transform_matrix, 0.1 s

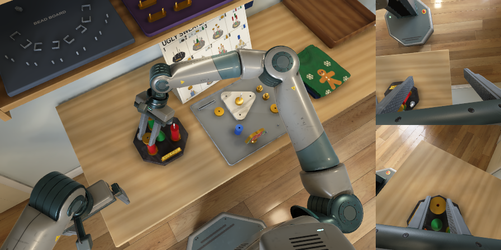R 594 81 163, -16 43 -89, 95 33 -1, 38. L 405 298 312, 0 0 -100, 0 100 0, 128. Base. Camera 204 152 1054, 36 -22 -91, -55 -84 -1
right matrix: -0.284 0.946 -0.159 0.594 0.840 0.325 0.435 0.081 0.463 -0.011 -0.886 0.163; gripper: 0.038
left matrix: -1.000 -0.001 -0.001 0.405 -0.001 1.000 0.000 0.298 0.001 0.000 -1.000 0.312; gripper: 0.128
base: 0.000 0.000 0.000

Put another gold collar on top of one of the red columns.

right matrix: -0.284 0.946 -0.159 0.594 0.839 0.325 0.436 0.081 0.464 -0.010 -0.886 0.156; gripper: 0.028
left matrix: -1.000 -0.001 -0.002 0.405 -0.001 1.000 0.000 0.298 0.002 0.000 -1.000 0.312
